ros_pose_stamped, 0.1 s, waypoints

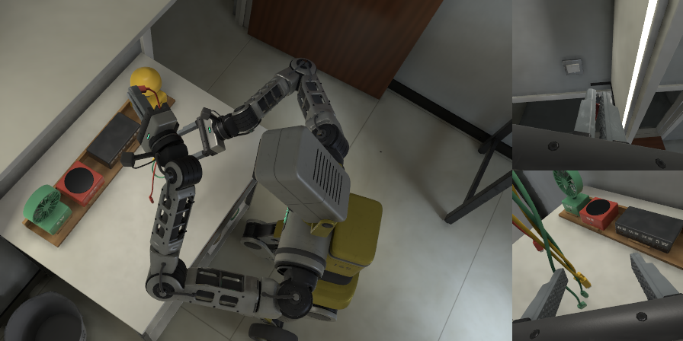R 444 -141 201, 73 42 -54, 49 -87 0, 80. L 516 -47 587, 75 -66 3, -22 -20 96, 7. Base. Camera 214 473 1516, 0 -42 -91, -96 -27 12
right_pose: {position: {x: 0.4444, y: -0.1411, z: 0.2006}, orientation: {x: -0.848, y: -0.224, z: -0.463, w: 0.124}}
right_gripper: {position: 0.0800}
left_pose: {position: {x: 0.5155, y: -0.0468, z: 0.5871}, orientation: {x: 0.670, y: 0.190, z: 0.391, w: 0.602}}
left_gripper: {position: 0.0068}
base: {forward: 0.0000, left: 0.0000, turn_left: 0.000}

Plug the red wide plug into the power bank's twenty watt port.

right_pose: {position: {x: 0.4444, y: -0.1410, z: 0.2007}, orientation: {x: -0.848, y: -0.224, z: -0.464, w: 0.124}}
left_pose: {position: {x: 0.5155, y: -0.0467, z: 0.5873}, orientation: {x: 0.670, y: 0.190, z: 0.391, w: 0.602}}
left_gripper: {position: 0.0002}
